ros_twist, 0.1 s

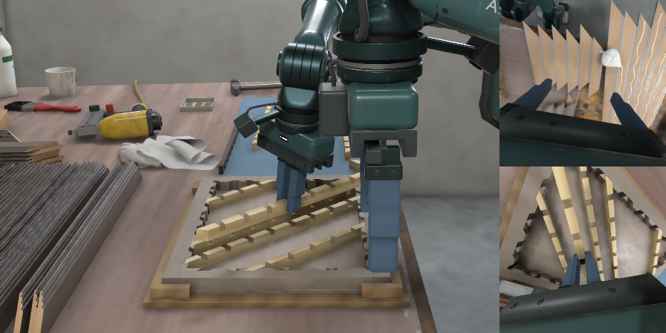R 416 -112 92, 13 -13 -98, 70 -69 18, 11. L 328 420 266, 0 -1 -100, 1 100 -1, 110. Base. Camera 377 1043 516, 8 -95 -30, -100 -7 -4

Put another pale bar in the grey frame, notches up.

right_twist: {linear: {x: -0.004, y: -0.005, z: -0.055}, angular: {x: 0.00, y: 0.00, z: 0.00}}
right_gripper: {position: 0.000}
left_twist: {linear: {x: 0.000, y: 0.000, z: 0.000}, angular: {x: 0.00, y: 0.00, z: 0.00}}
left_gripper: {position: 0.110}
cmd_vel: {linear: {x: 0.000, y: 0.000}, angular: {z: 0.00}}
